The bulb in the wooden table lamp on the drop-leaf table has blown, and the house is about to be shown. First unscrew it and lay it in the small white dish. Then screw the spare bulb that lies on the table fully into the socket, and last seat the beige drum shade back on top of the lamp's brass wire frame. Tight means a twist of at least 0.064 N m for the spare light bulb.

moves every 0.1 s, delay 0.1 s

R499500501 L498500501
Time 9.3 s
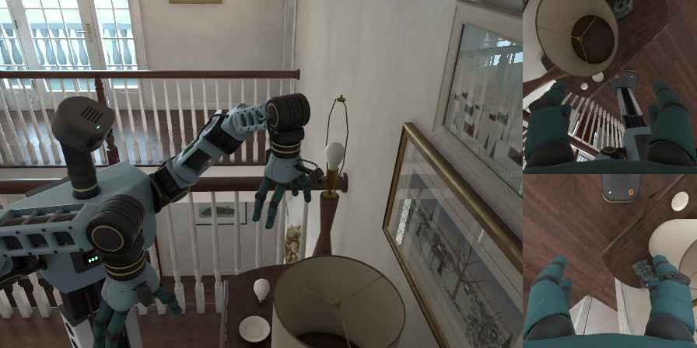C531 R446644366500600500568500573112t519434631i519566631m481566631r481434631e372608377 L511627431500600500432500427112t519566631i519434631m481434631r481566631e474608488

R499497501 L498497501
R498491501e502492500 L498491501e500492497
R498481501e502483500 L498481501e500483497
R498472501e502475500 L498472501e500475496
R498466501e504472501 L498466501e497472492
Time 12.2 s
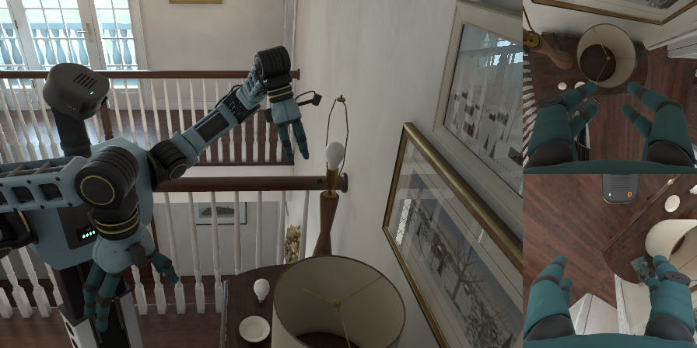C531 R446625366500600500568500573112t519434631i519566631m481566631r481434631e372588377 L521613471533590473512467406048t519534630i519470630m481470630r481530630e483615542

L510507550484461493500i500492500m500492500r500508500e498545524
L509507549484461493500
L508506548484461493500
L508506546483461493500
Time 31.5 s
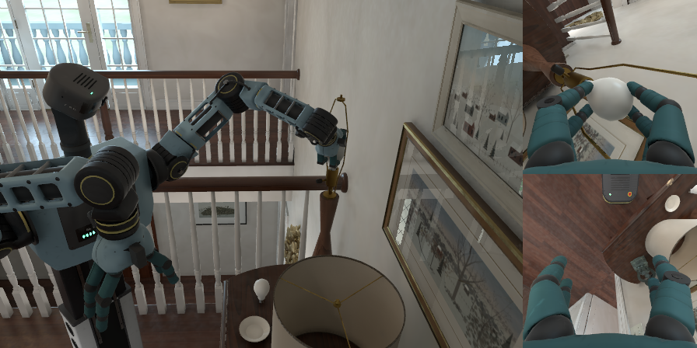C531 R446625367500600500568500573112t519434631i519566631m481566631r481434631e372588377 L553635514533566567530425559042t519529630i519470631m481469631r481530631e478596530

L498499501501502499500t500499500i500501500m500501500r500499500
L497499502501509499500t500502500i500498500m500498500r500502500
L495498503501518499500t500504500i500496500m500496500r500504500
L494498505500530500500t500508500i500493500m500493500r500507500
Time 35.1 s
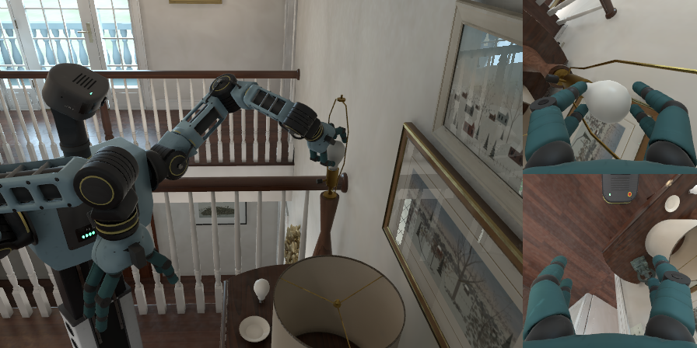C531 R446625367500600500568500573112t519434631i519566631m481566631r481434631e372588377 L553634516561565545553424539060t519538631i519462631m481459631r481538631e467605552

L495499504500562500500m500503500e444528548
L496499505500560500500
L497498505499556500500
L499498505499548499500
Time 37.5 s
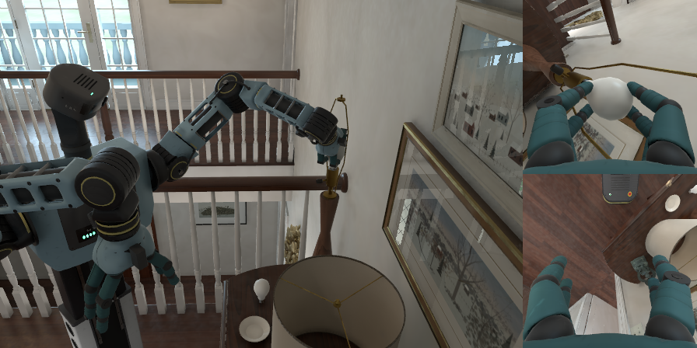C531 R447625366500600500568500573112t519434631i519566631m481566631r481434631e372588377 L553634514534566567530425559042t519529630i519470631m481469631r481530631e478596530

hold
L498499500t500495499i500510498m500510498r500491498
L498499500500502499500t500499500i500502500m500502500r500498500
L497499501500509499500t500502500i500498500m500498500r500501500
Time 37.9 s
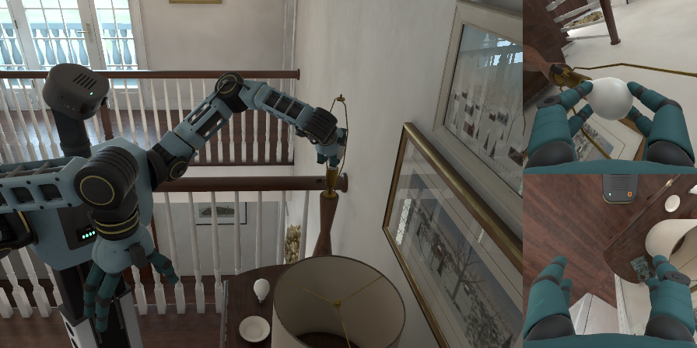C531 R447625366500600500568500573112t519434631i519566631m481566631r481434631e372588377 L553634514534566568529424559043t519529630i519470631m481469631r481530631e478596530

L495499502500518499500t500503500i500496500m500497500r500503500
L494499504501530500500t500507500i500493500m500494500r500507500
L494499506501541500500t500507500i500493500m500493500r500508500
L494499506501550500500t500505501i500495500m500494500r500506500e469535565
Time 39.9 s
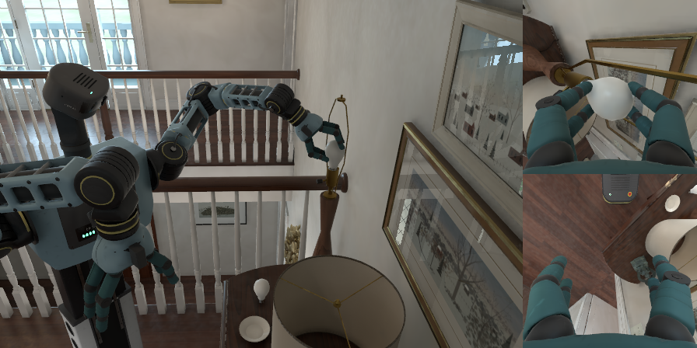C531 R446625366500600500568500573112t519434631i519566631m481566631r481434631e372588377 L552634516575566500566425499045t519530631i519469631m481471631r481530631e455611563

L501498495500436498500e559471444
L501498496500439498500e552468435
L501498496500444498500
L500499495500454498500
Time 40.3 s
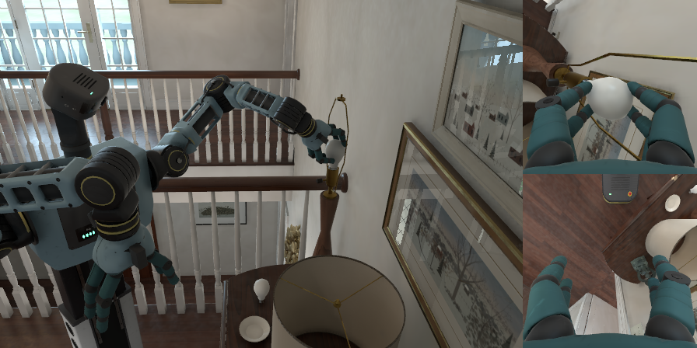C531 R447625366500600500568500573112t519434631i519566631m481566631r481434631e372588377 L553634516557566549551425542044t519529631i519469631m481470631r481529631e472601544

L499499495500464498500t500493498i500513497m500511498r500489497
L498500497500478499500t500497499i500505499m500504499r500496499
L498499499501490499500t500501500i500499500m500499500r500501500
L496499501501504499500t500503500i500497500m500497500r500503500
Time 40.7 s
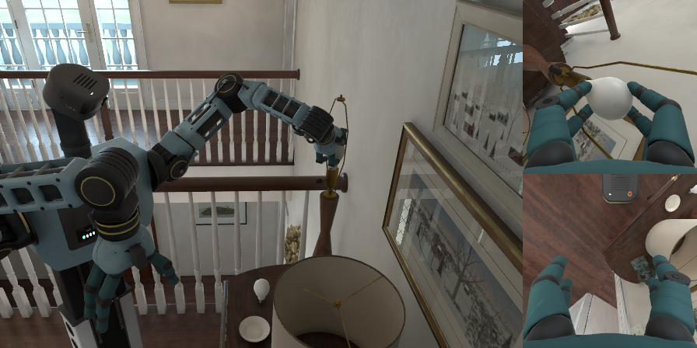C531 R447625366500600500568500573112t519434631i519566631m481566631r481434631e372588377 L553634514535566567530425558046t519530631i519468631m481469631r481530631e478597531

L495499502501516499500t500505500i500495500m500495500r500505500
L494499504500529500500t500508500i500493500m500493500r500508500
L494499505500540500500t500506500i500496500m500493500r500508500
L494499505500550500500m500494500r500504500e468532563
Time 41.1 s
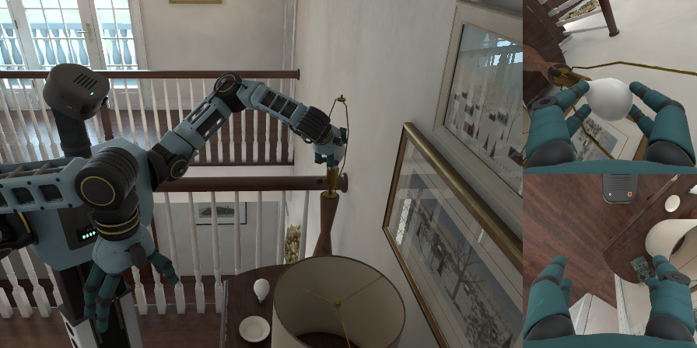C531 R446625366500600500568500573112t519434631i519566631m481566631r481434631e372588377 L553634515547565560540424551058t519537631i519463631m481463631r481536631e473600542

L495499504500556500500m500499500e458534563
L495500503501560500500m500501500e448530556
L496499503500562500500
L496499504500560500500
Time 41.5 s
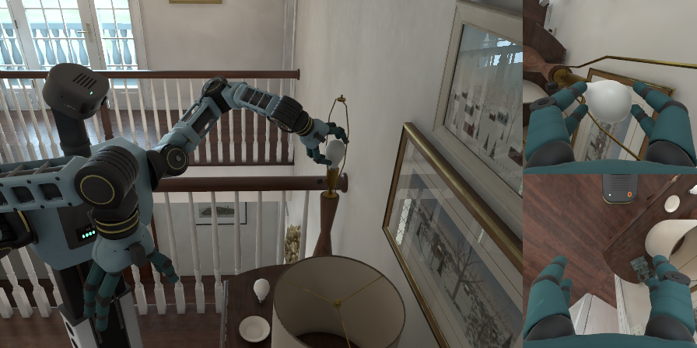C531 R446625367500600500568500573112t519434631i519566631m481566631r481434631e373588377 L552634516572566521563424518060t519538631i519462631m481460631r481539631e458610561

L498498505500556500500
L499497505500547499500
L500498504500538499500t500496500i500504500m500504500r500496500
L500498502500525499500t500488500i500512500m500512500r500488500
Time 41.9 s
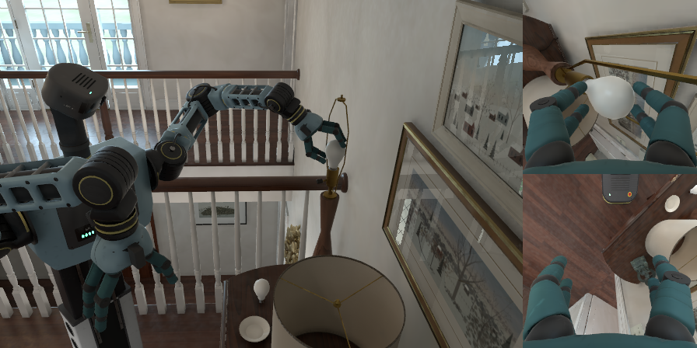C531 R446625366500600500568500573112t519434631i519566631m481566631r481434631e373588377 L552634516571566476562425478060t519538631i519462631m481461631r481538631e450619568

L499499501500512499500t500488500i500512500m500512500r500488500
L498498499500498499500t500489500i500511500m500512500r500488500
L496499498500486500500t499498500i500505499m500502500r500498499
L496499497500472500500t499494499i500512498m500509499r500492498e499479494
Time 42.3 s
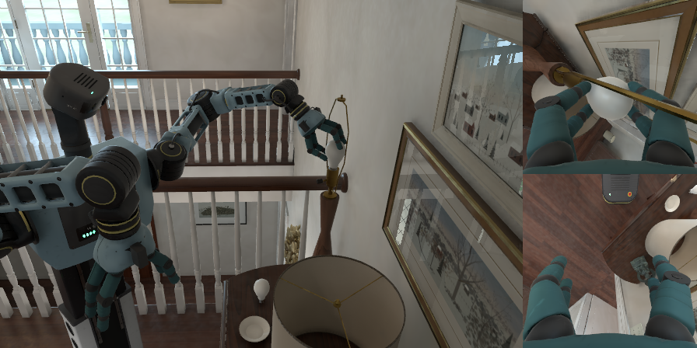C531 R447625367500600500568500573112t519434631i519566631m481566631r481434631e373588377 L552634516568565467558424471046t519530631i519468632m481469631r481530632e450620568

L497499496500461500500t500490497i500519495m500515496r500485496e507472488
L497499494500450499500t500489497i500517496e520468480
L498498494500443499500
L499498494500438498500m500512497
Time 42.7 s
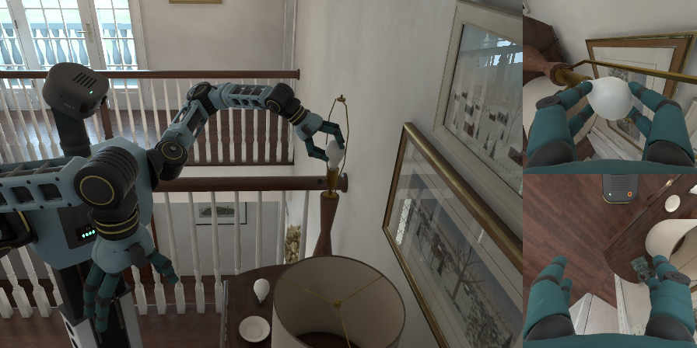C531 R446625366500600500568500573112t519434631i519566631m481566631r481434631e372588377 L552634516575566499566425498044t519531631i519470631m481471631r481530631e454611563

L501498495499436498500e559472445
L501498496499439498500e553468436
L501499495500443498500
L500499494500453498500
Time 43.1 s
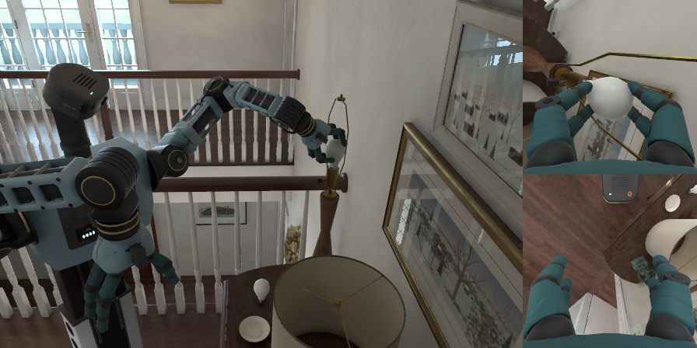C531 R447625366500600500568500573112t519434631i519566631m481566631r481434631e372588377 L553634516558566547552425541044t519530631i519469631m481470631r481529631e471601545

L499500495501463498500t500492498i500514497m500512497r500488497
L499500497501477499500t500497499i500506499m500505499r500495499
L498500500t500501500i500499500m500499500r500501500
L498500502500502500500t500503500i500497500m500497500r500503500
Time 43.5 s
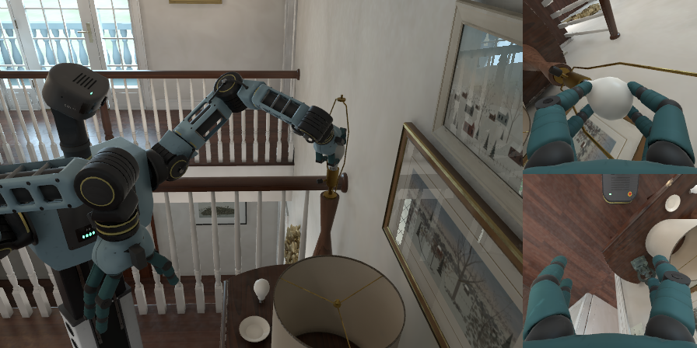C531 R446625366500600500568500573112t519434631i519566631m481566631r481434631e372588377 L553634514535565567530424558046t519530630i519468631m481470631r481530631e478596531

L497499503500511500500t500505500i500496500m500495500r500505500
L496499503500520500500t500507500i500493500m500493500r500508500
L495499503500527500500m500493500
L495499501500528500500i500497500m500496500r500504500
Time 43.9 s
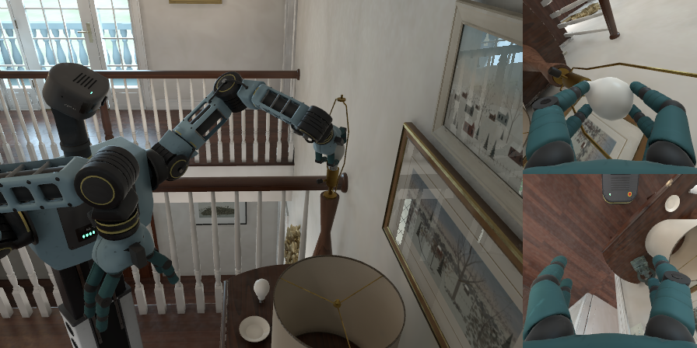C531 R447625367500600500568500573112t519434631i519566631m481566631r481434631e372588377 L553634515543565562537424554057t519537630i519463631m481464631r481536631e475598538

L496499501500526499500t499496500i500504500m500504500r500496500
L497499500500518499500t499488500i500512500m500512500r500488500
Lt500488500i500512500m500512500r500488500
L498500499501501500500t500490500i500511500m500508500r500493500
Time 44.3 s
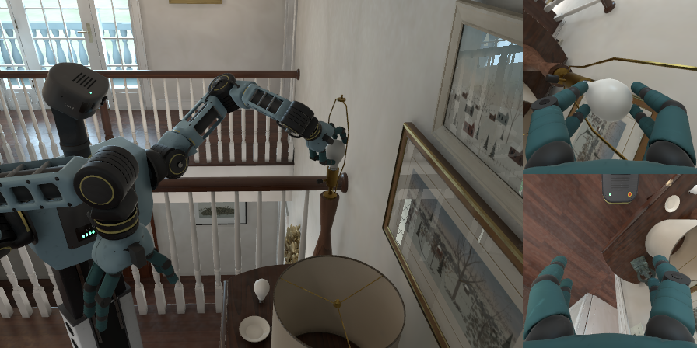C531 R446625367500600500568500573112t519434631i519566631m481566631r481434631e372588377 L552634515558565548550424542047t518531631i519468631m481467631r481532631e471603548

L499500499501495500500t500499500i500503499m500506499r500495499
L499500499500490500500t500496499i500510498m500513498r500488498
L499499499500487500500t500492498i500515496m500518496r500482496
L499499499500487500500i500514497
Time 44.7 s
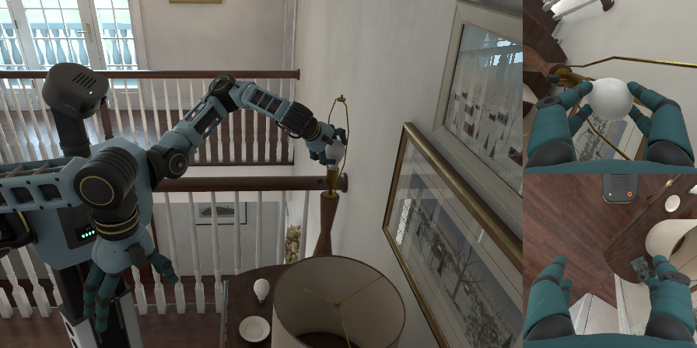C531 R446625366500600500568500573112t519434631i519566631m481566631r481434631e372588377 L552634515556565552548424544043t519529631i519470631m481468631r481532631e472601544

L499499499500488500500
L499499500500491500500
L498499500
hold
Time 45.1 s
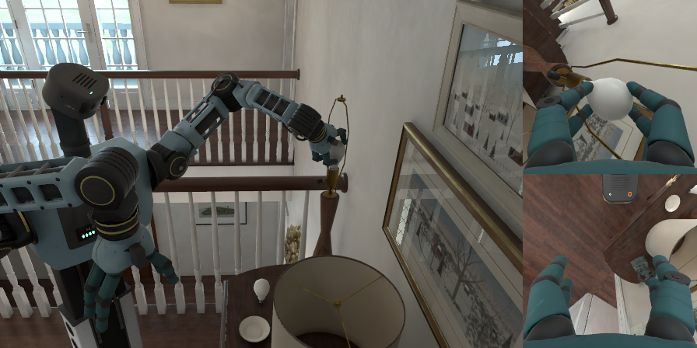C531 R447625366500600500568500573112t519434631i519566631m481566631r481434631e372588377 L553634515548565558542424550042t519529631i519471631m481469631r481531631e474599540

hold
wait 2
L498498500
L498496500
L498495500
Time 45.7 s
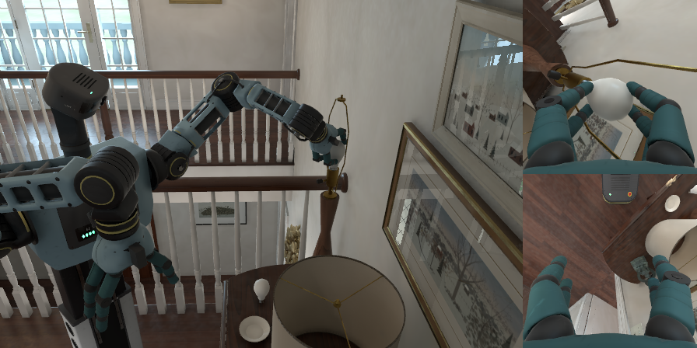C531 R446625366500600500568500573112t519434631i519566631m481566631r481434631e372588377 L553634515548565559542424550042t519529631i519471631m481469631r481531631e474599539

L498494501
L498493501
L498493501
L497492500
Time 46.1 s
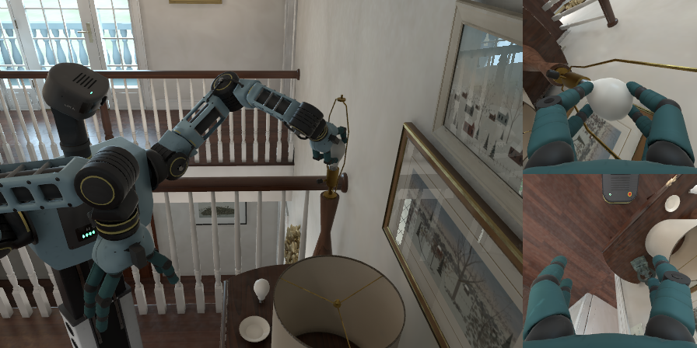C531 R447625366500600500568500573112t519434631i519566631m481566631r481434631e372588377 L553632515548565559542424551041t519528631i519471631m481469631r481531631e474598539

L497493500
L498494500
L498495500
hold
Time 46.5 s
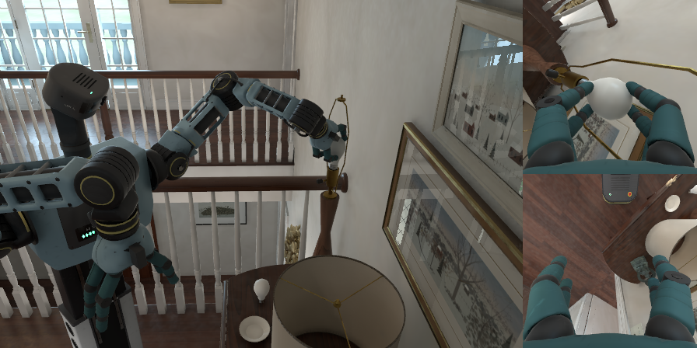C531 R446625366500600500568500573112t519434631i519566631m481566631r481434631e372588377 L552630515548566559542424551040t519528630i519471631m481469631r481530631e474598539

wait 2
L498499501
hold
L498498501
L498497501
L496494500500502499500
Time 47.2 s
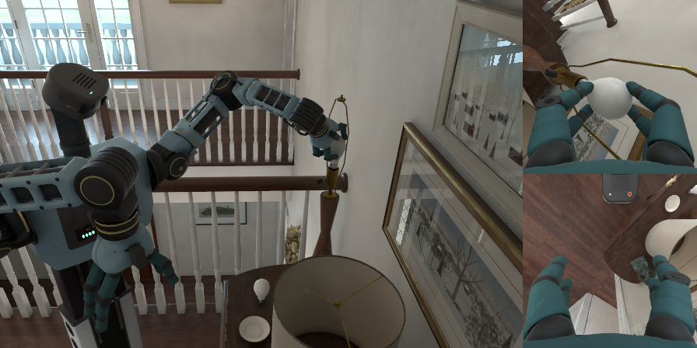C531 R446625366500600500568500573112t519434631i519566631m481566631r481434631e372588377 L552630515548566559542424551040t519528630i519471631m481469631r481530631e474598539

L490492499500505499500
L482492497500509499500
L472492494501515500500
L464495492500520500500
